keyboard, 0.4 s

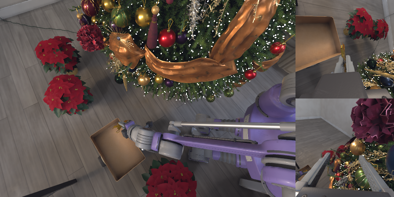R 208 71 419, -85 43 32, 29 -13 95, 80. L -101 752 156, -51 78 38, -34 -58 74, 6. Camera 1356, 5 93 38, 100 -5 0

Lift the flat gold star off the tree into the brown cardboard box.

L> a37 f83 s29 i8 q8 l4
